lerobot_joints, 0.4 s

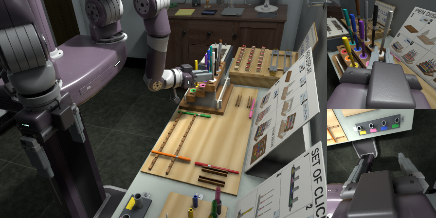R joints 39 3 14 135 0 28 -39, 251 -341 1095, 0 0 -100, 0 -100 0, 94. L joints -14 31 83 77 57 -86 11, 403 295 965, 71 68 -18, 69 -72 1, 19. Torso joints 817. Base. Camera 612 -634 1459, -33 76 -56, 93 35 -8
{"right_j1.pos": 38.8, "right_j2.pos": 2.8, "right_j3.pos": 13.7, "right_j4.pos": 135.4, "right_j5.pos": -0.1, "right_j6.pos": 28.1, "right_j7.pos": -38.7, "right_grip.pos": 100, "left_j1.pos": -14.1, "left_j2.pos": 31.2, "left_j3.pos": 83.5, "left_j4.pos": 77.5, "left_j5.pos": 56.6, "left_j6.pos": -86.3, "left_j7.pos": 11.0, "left_grip.pos": 20, "t1.pos": 816.7, "forward.pos": 0.0, "left.pos": 0.0, "turn_left.pos": 0.0}

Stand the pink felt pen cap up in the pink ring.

{"right_j1.pos": 38.7, "right_j2.pos": 2.2, "right_j3.pos": 14.4, "right_j4.pos": 135.0, "right_j5.pos": -0.1, "right_j6.pos": 28.4, "right_j7.pos": -38.7, "right_grip.pos": 100, "left_j1.pos": -21.3, "left_j2.pos": 24.5, "left_j3.pos": 80.0, "left_j4.pos": 92.5, "left_j5.pos": 57.1, "left_j6.pos": -82.9, "left_j7.pos": -2.8, "left_grip.pos": 24, "t1.pos": 815.7, "forward.pos": 0.0, "left.pos": -0.1, "turn_left.pos": 0.0}
